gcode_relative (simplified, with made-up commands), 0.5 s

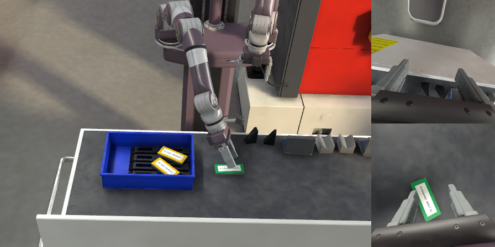R 666 33 997, 36 44 -82, 93 -18 31, 60. L 327 126 1102, 0 0 -100, 0 100 0, 94. Camera 1826 -180 2198, -74 3 -67, 1 100 4

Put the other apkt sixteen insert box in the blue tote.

T1 G91 G1 X-5.1 Y-1.8 Z2.6 A11.4 B14.3 C-6.3 S60.3
